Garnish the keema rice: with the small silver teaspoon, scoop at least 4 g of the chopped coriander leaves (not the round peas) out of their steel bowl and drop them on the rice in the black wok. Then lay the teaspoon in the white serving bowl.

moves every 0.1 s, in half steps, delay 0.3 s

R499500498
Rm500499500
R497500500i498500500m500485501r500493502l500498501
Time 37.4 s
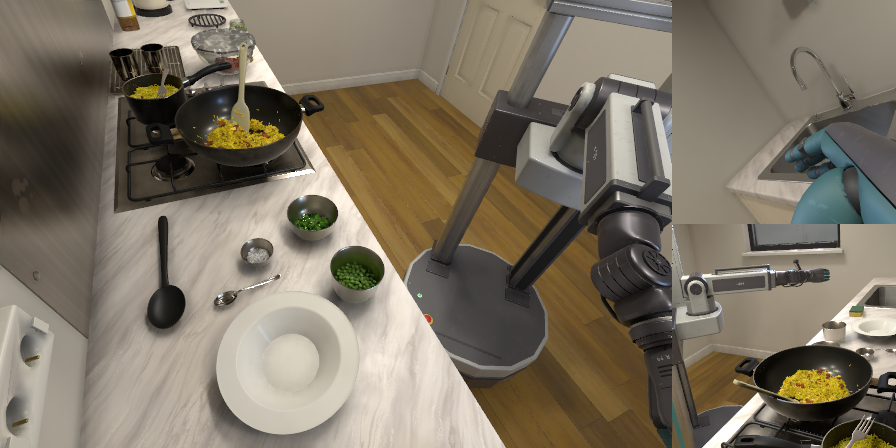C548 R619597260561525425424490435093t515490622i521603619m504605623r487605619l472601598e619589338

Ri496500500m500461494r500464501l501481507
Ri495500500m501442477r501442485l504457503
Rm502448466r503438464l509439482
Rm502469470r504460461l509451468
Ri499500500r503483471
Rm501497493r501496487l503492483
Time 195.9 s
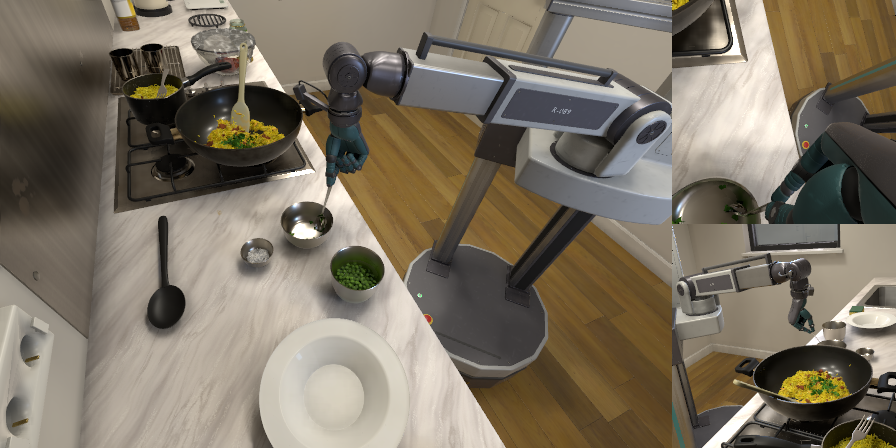C548 R504617389477580445545559567000t516542623i517553620m507533571r492529564l483531556e531563400

R484510482487488513500
R493506485483492513500
R503504488478498514500
R508506497476504511500
R510510507475506507500
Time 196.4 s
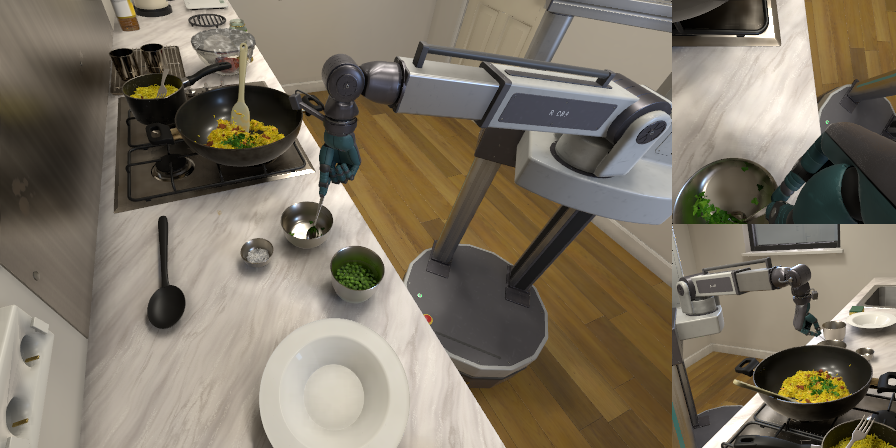C548 R500620384476572435533569565000t515542623i517553620m507533571r492529564l483531556e531567402

R511512512475506504500t505526487
R510514513476506505500
R507516510476506505500
R507516510476504505500
R507516510478504507500
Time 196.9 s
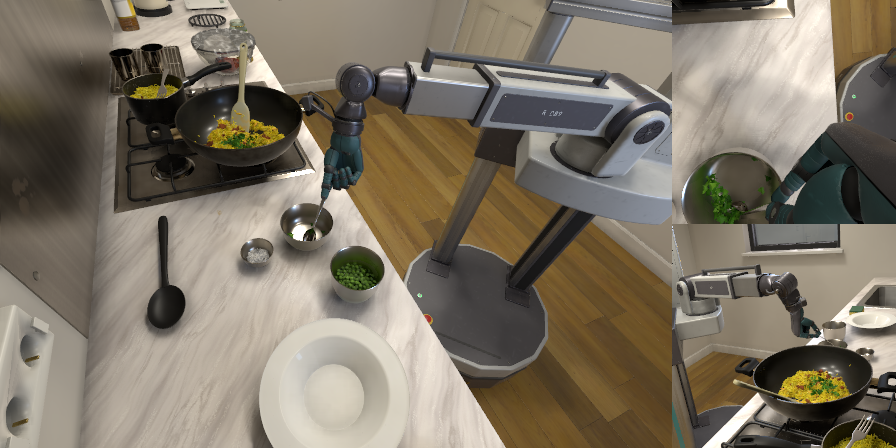C548 R502622385468552421527585545000t515542623i517553620m507533571r492529564l483531556e539575414

R507516510478504507500
R507518510478502507500
R506516508478502507500
R505518506478502507500
R505518506477500510500
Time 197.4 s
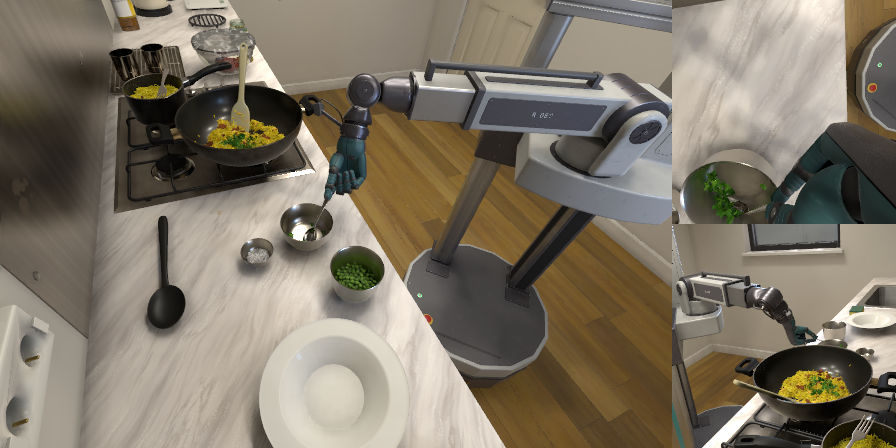C548 R504626387462531413523594523000t515542623i517553620m507533571r492529564l483531556e545585424

R505520506477500513500
R505520504477500513500
R502516506476500511500
R501512512474500512500
R499506516474500512500
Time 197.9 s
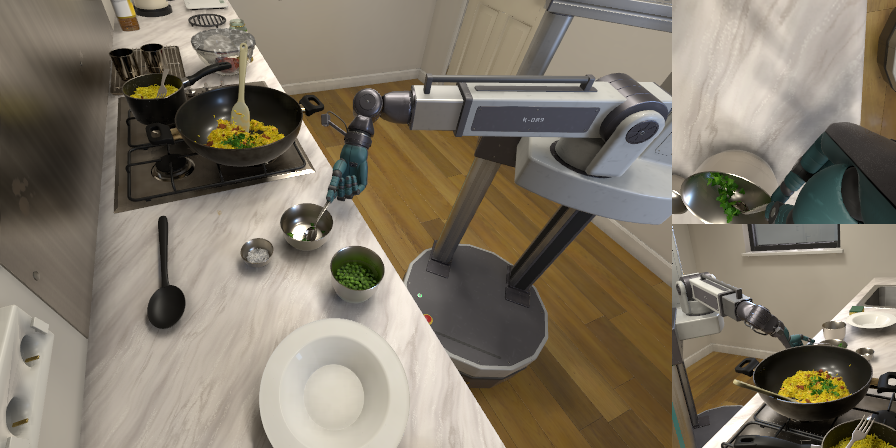C548 R505630389460510409515599504000t515542623i517553620m507533571r492529564l483531556e549594431

R499500518476500511500
R496492521480500510500
R494486522483500508500
R492480516485500507500
R491476512489500506500
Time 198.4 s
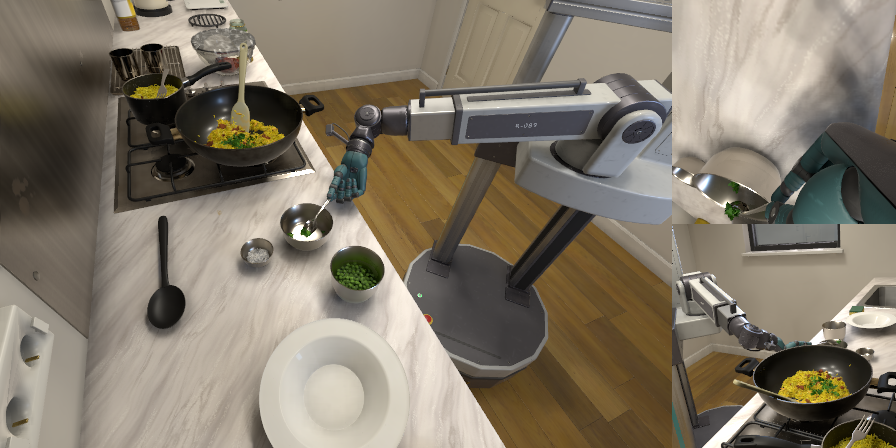C548 R505631394460481410504597478000t515542623i517553620m507533571r492529564l483531556e551608441

R494482505494500505500
hold
hold
hold
hold
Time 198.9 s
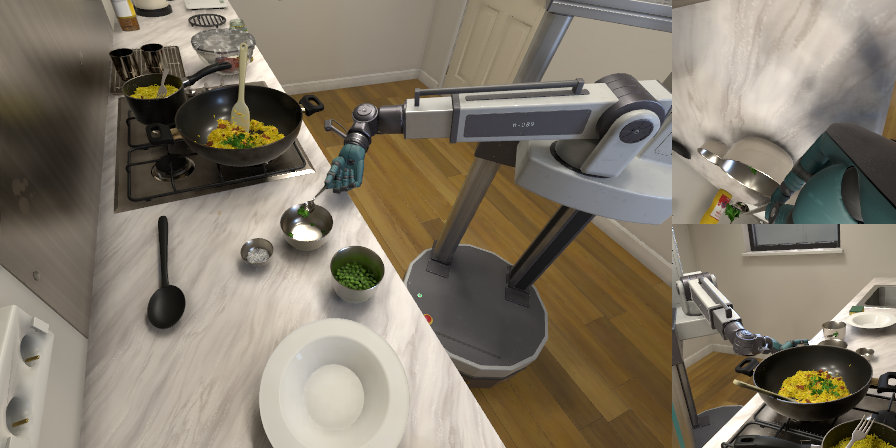C548 R503626398462470413498595468000t515542623i517553620m507533571r492529564l483531556e550609445

hold
hold
hold
R502500499
hold
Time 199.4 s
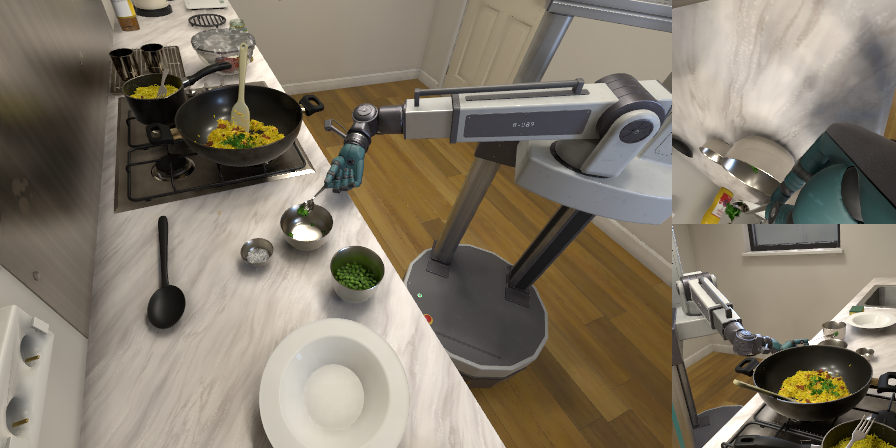C548 R503626398462470413498595468000t515542623i517553620m507533571r492529564l483531556e550609445

hold
hold
hold
hold
R500476500500502497500
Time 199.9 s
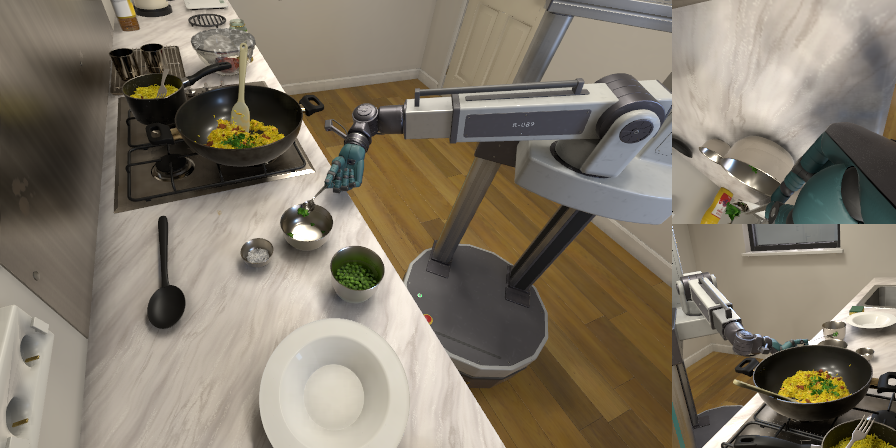C548 R503626398462470413498595468000t515542623i517553620m507533571r492529564l483531556e550609445

R498452504499504496500
R499440506496504495500
R499438508496504495500
R495438514498506497500
R490438520499506496500
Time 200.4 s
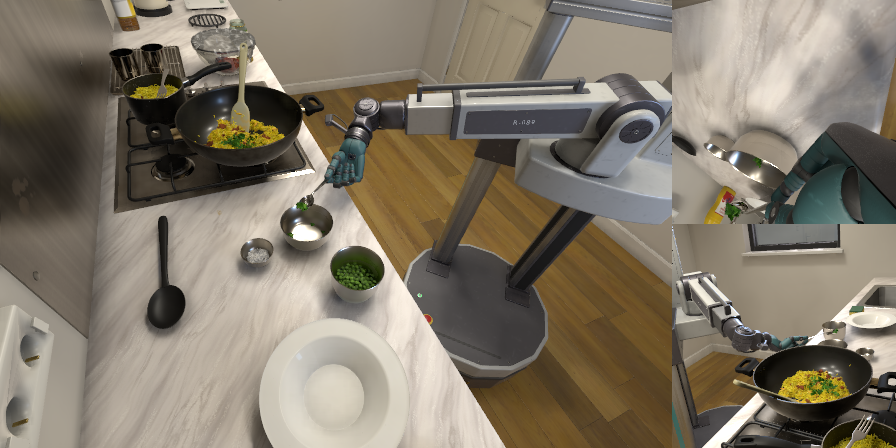C548 R503619399459471414500595468000t515542623i517553620m507533571r492529564l483531556e551602445

R481438535500508497500t505527486i504480491
R472440546502510499500
R469444551503510498500
R468446554503510498500
R465454557503510498500
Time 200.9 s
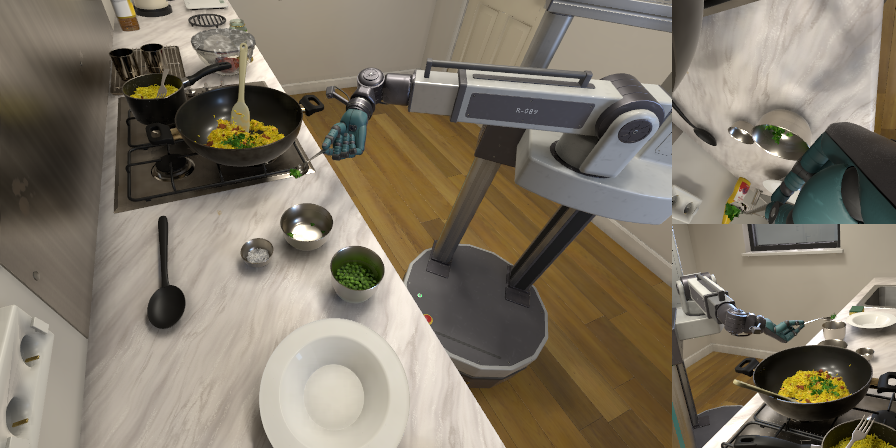C548 R500604405454472416502594467000t515542623i517553620m507533571r492529564l483531556e551590449

R462464562505510496500
R458480567505508496500
R456492571506508498500
R455498570508508497500
R457500568508510497500
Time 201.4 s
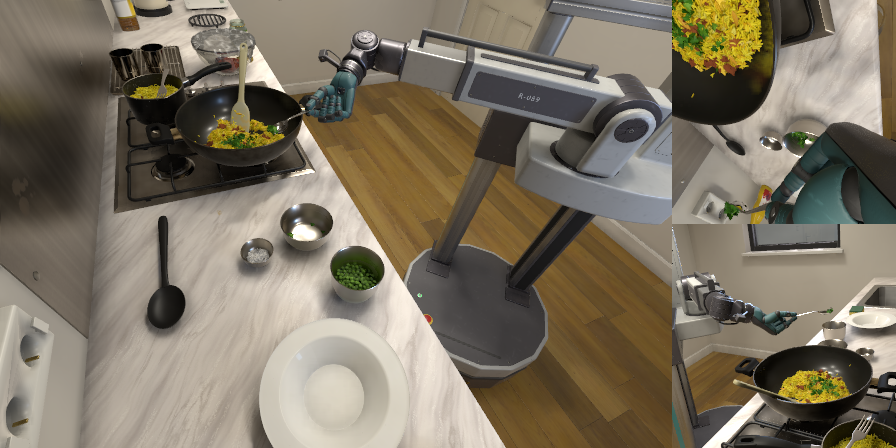C548 R490591421445477420502596471000t516542623i517553620m507533571r492529564l483531556e544577460

R457502568508510497500
R457500568509508496500
R454502568517506492500
R455506562528504491500
R460510546548498491500
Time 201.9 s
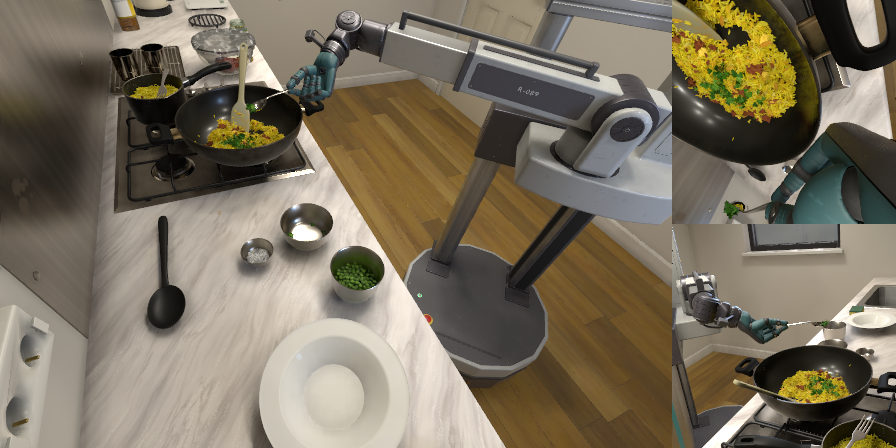C548 R477591441439484423503597477000t516542623i517553620m507533571r492529564l483531556e534573475

R465510529562492493500
R473506513564484504500
R481504505559474518500
R486502498553466527500
R489498496548462534500
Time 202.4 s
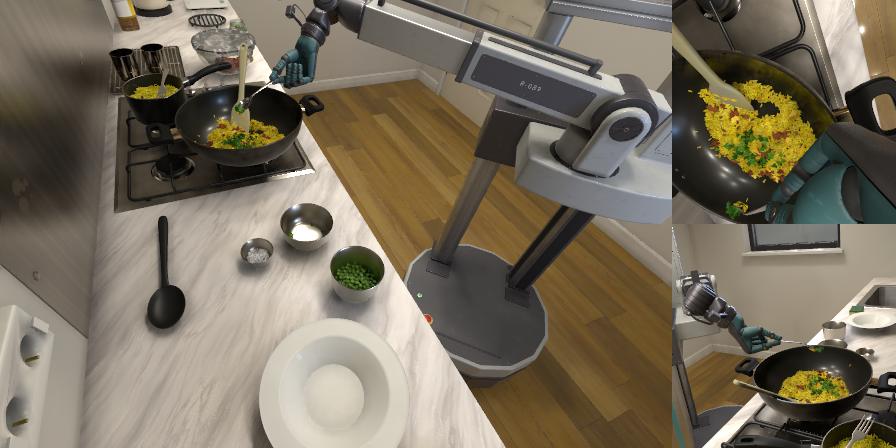C548 R466594457439515422510599512000t516542623i517553620m507533571r492529564l483531556e520562481

R491496494545460536500
R494496495542460536500
R494498495542460536500
R492498493544460537500
R492496493544460537500
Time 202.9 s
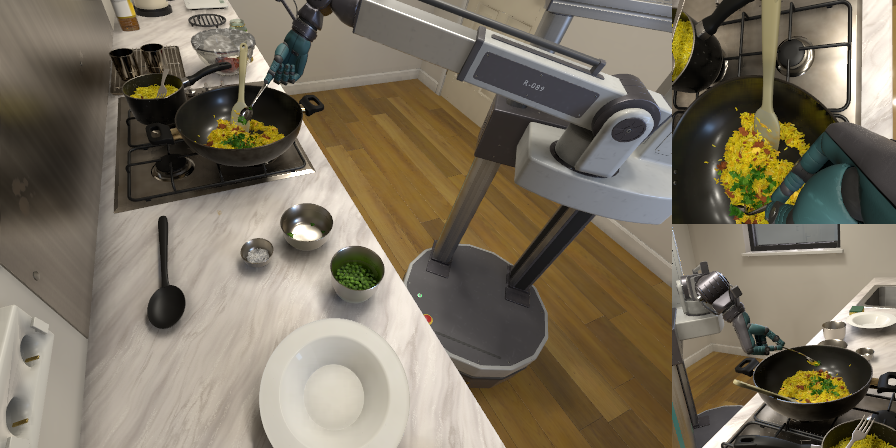C548 R462595458457541420474579555000t516542623i517553620m507533571r492529564l483531556e517558474

R495494494542460536500
R497494492539456535500
R497494490537454535500
R497494490537454535500
R497494490538454536500
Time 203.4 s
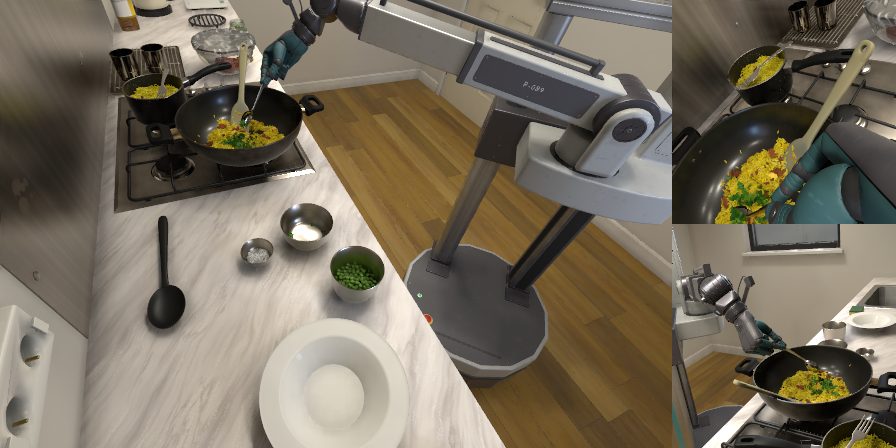C548 R460595458470561426430538560000t516542623i517553620m507533571r492529564l483531556e521561471

R499492488538454536500
R499492488538452534500
R499494488538452534500
R499496488537452535500
R502494489535454533500
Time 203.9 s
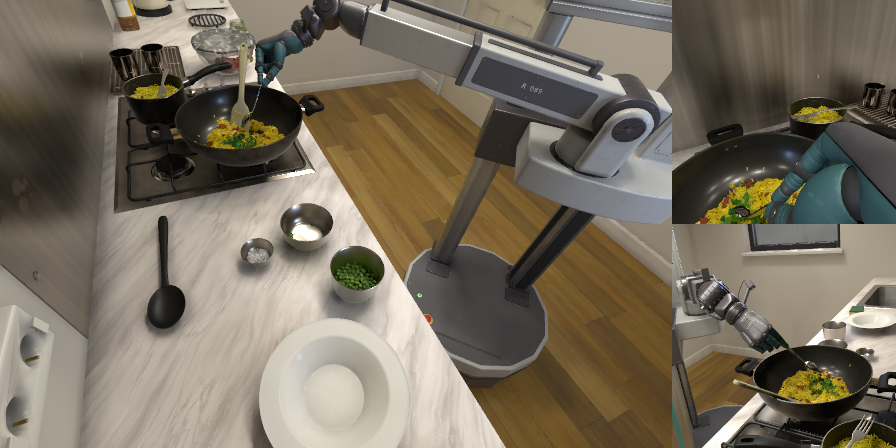C548 R459594456477578442403488523000t516542623i517553620m507533571r492529564l483531556e521564474

R500494490533458530500
R501496492527468525500
R501498494518478517500
R502498496509488508500
hold
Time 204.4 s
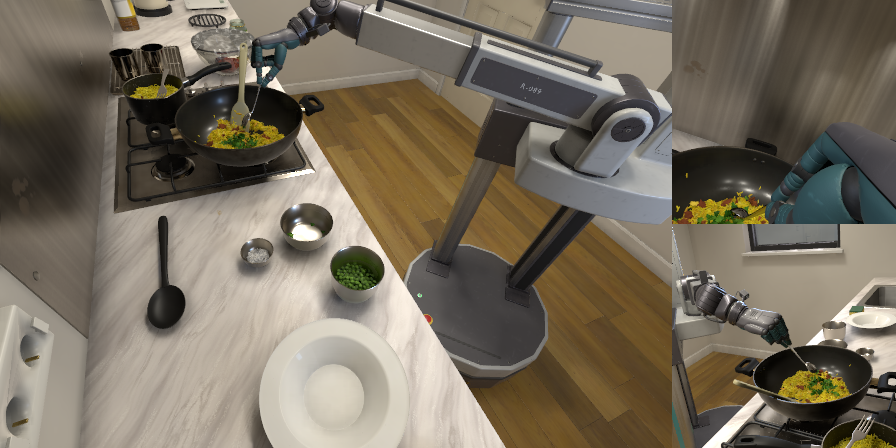C548 R458594454473587458410462477000t516542623i517553620m507533571r492529564l483531556e519565476

hold
R500498497
hold
hold
hold
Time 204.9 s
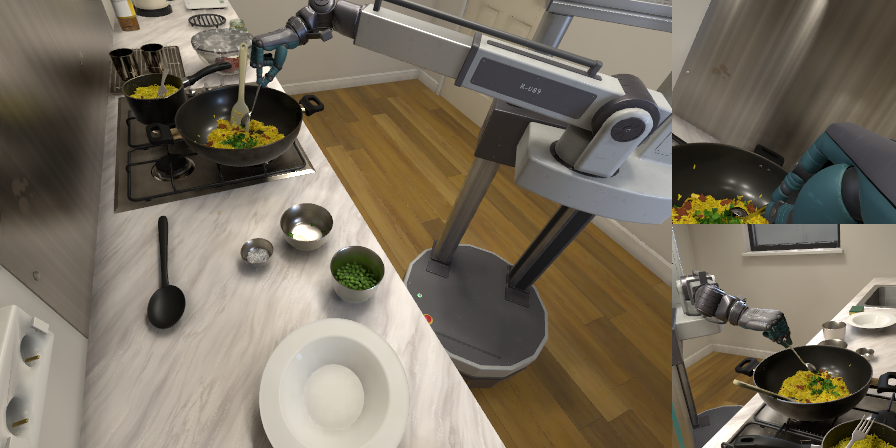C548 R458594454471588463417457465000t516542623i517553620m507533571r492529564l483531556e518565477

hold
R502498496499502498500
R500494497494512492500
R500490497485524484500
R502486496478536474500
R502484496473544468500
R500482497472548466500
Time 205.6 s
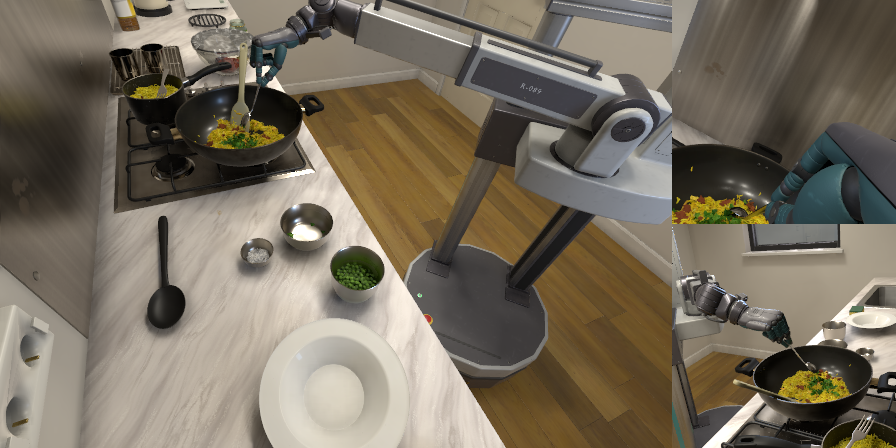C548 R458593454473588460411461475000t516542623i517553620m507533571r492529564l483531556e519564476

R500482497472550463500
R504482495471552462500
R506480491469552463500
R509480483472550463500
R515480476474550462500
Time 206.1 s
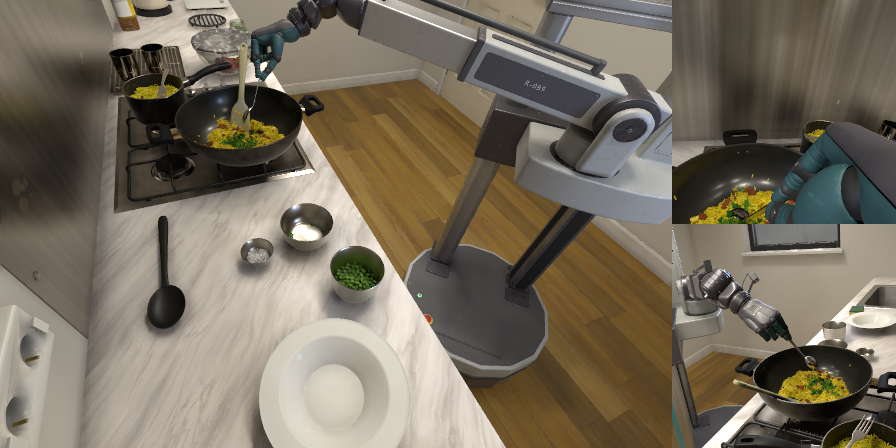C548 R459588453481583447403493525000t516542623i517553620m507533571r492529564l483531556e520555468

R518478471472552461500
R521476469472552461500
R523476465472550461500
R526478458474548462500
R535482443476548463500
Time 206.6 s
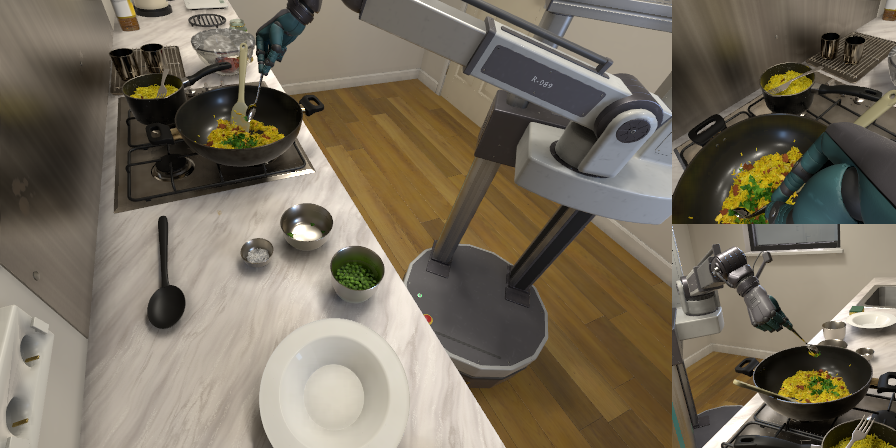C548 R463583447480574435432537563000t516542623i517553620m507533571r492529564l483531556e519544458

R545488423482544463500
R550494411489536468500
R552498407492530473500
R554500406493526475500
R554502406493524475500
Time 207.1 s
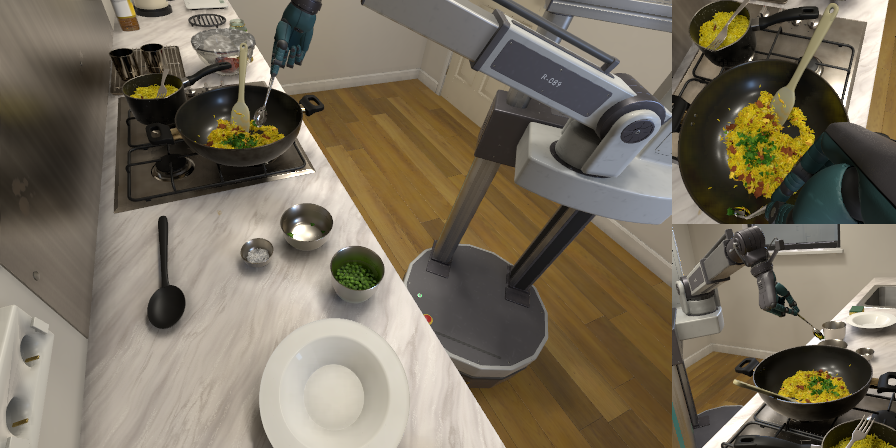C548 R473579431474568432479565573000t516542623i517553620m507533571r492529564l483531556e519536441

R553514412496524475500
R553530417497520477500
R551548431498514481500
R546562445499508483500
R543568454501506484500
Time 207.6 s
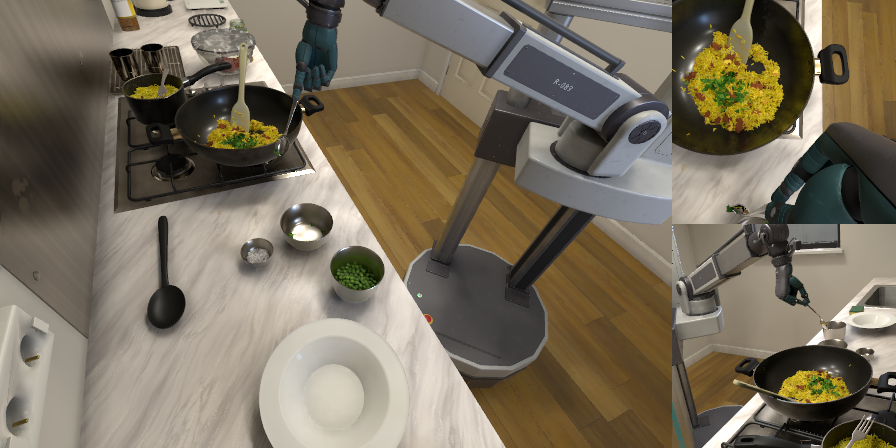C548 R486581409473572436510569572000t516542623i517553620m507533571r492529564l483531556e524534423

R540566460502506486500
R532552466503504488500
R522536476501502492500
R512518486
R504506495500500497500
